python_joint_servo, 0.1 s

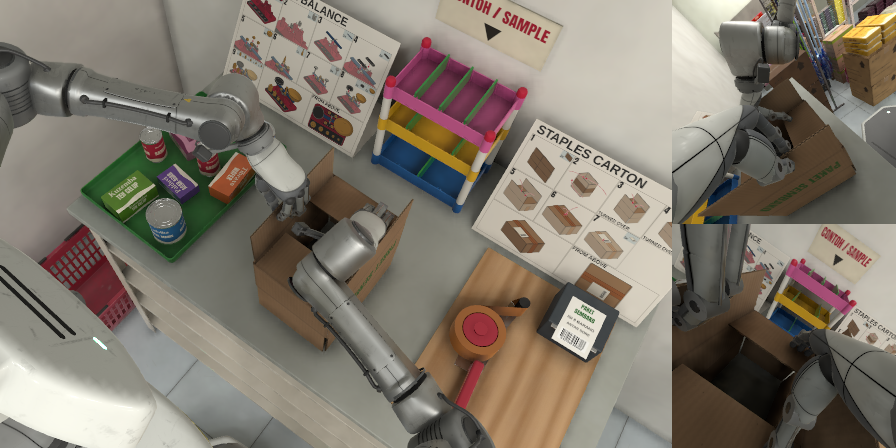R joints 34 25 -57 110 9 -87 74, 592 -37 1016, -1 10 -99, 100 -4 -1, 104, tips 7 -24 126, 25 133 121, 7 135 120, -11 133 117. L joints 61 54 -68 114 95 -53 -33, 553 98 1089, 0 0 -100, 11 99 0, 0, tips 17 -41 133, 24 -55 135, 6 -56 134, -11 -55 131. Torso joints 927. Base. Camera 79 -226 2024, 46 21 -86, 50 -86 6
right.servo_j([0.596, 0.428, -0.986, 1.924, 0.162, -1.526, 1.285])
right.gripper.move(0.104)
right.move_thumb(0.007, -0.024, 0.126)
right.move_index(0.025, 0.133, 0.121)
right.move_middle(0.007, 0.135, 0.120)
right.move_ring(-0.011, 0.133, 0.117)
left.servo_j([1.060, 0.951, -1.178, 1.982, 1.660, -0.932, -0.581])
left.gripper.move(0.000)
left.move_thumb(0.017, -0.041, 0.133)
left.move_index(0.024, -0.055, 0.135)
left.move_middle(0.006, -0.056, 0.134)
left.move_ring(-0.011, -0.055, 0.131)
torso.move(0.927)
base.move(0.000, 0.000, 0.000)

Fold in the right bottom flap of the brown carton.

right.servo_j([0.592, 0.428, -0.986, 1.916, 0.168, -1.517, 1.283])
right.move_thumb(0.005, -0.041, 0.111)
right.move_index(0.025, 0.142, 0.112)
right.move_middle(0.007, 0.143, 0.111)
right.move_ring(-0.011, 0.142, 0.109)
left.servo_j([1.060, 0.952, -1.178, 1.982, 1.659, -0.931, -0.578])
left.move_thumb(0.011, -0.070, 0.120)
left.move_index(0.021, -0.040, 0.128)
left.move_middle(0.006, -0.048, 0.130)
left.move_ring(-0.011, -0.050, 0.129)
